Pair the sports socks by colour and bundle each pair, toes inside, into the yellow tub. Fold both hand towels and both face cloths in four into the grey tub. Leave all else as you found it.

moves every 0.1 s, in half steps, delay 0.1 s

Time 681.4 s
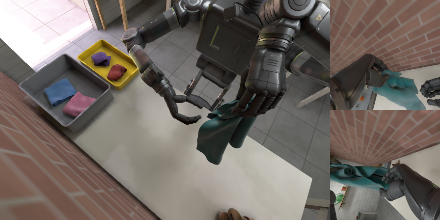C565 R538624307597491477480530407023t515528624i521566625m504566625r488567621l472569609e471646412 L551584292493595471523530593001t515457622i522441625m504441625r487444622l473445609e630568300

hold
R503498500
hold
hold
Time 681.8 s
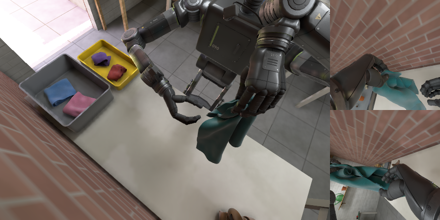C565 R538624307597491477480530407024t515527624i521567625m504567625r488567621l472569609e472646412 L551584292493595471523530593001t515457622i522441625m504441625r487444622l473445609e630568300

hold
hold
hold
hold
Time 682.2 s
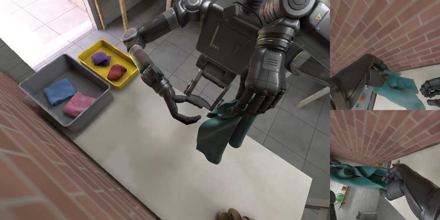C565 R538624307597491477480530407024t515527624i521567625m504567625r488567621l472569609e472646412 L551584292493595471523530593001t515457622i522441625m504441625r487444622l473445609e630568300

hold
hold
hold
hold
